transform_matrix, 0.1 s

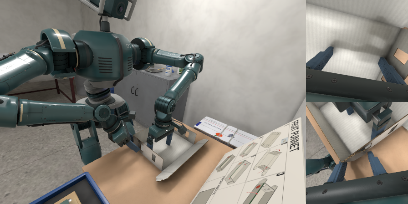R 339 -63 863, 27 55 -79, 90 -44 0, 51. L 411 20 844, 1 0 -100, -2 -100 0, 110. Base. Camera 696 -373 1274, -61 68 -41, 72 69 9
right matrix: 0.340 0.900 0.272 0.339 0.709 -0.435 0.554 -0.063 0.617 0.004 -0.787 0.863; gripper: 0.051
left matrix: 1.000 -0.023 0.009 0.411 -0.023 -1.000 0.001 0.020 0.009 -0.001 -1.000 0.844; gripper: 0.110
base: 0.000 0.000 0.000

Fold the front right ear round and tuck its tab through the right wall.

right matrix: 0.338 0.900 0.274 0.352 0.710 -0.435 0.553 -0.064 0.618 0.008 -0.787 0.861; gripper: 0.050
left matrix: 1.000 -0.023 0.000 0.409 -0.023 -1.000 -0.005 0.016 0.000 0.005 -1.000 0.828
